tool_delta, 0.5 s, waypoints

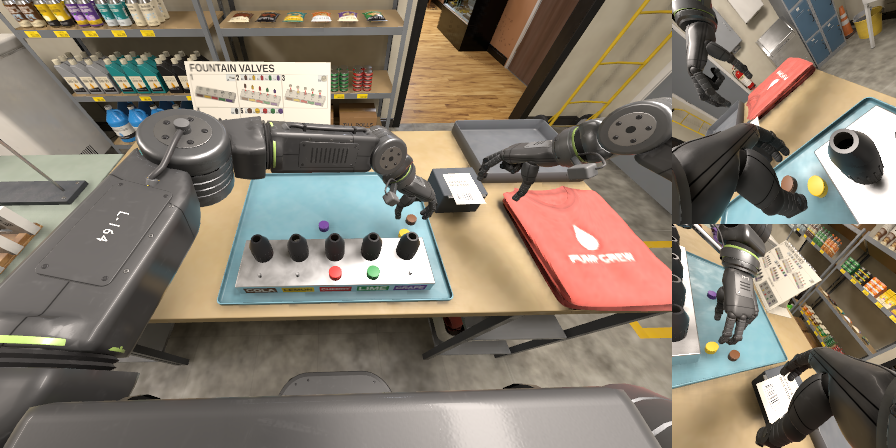R 346 353 368, 0 100 0, -58 0 82, 65, tips 12 0 104, 20 78 106, 6 78 105, -8 34 56, -18 33 50. L 177 434 353, 0 100 0, -100 0 -10, 49, tips 12 -9 105, 20 -70 105, 5 -70 106, -8 -34 56, -18 -33 49. Base. Head -1 53. Camera 528, 0 80 60, 100 0 0

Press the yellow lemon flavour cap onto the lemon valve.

R500500500500500500501t499500500i500501500m500500500r500500500l500500500 L500500563501500501491t501497499i500505500m500506500r500500500l500500500 B500500500 E502499
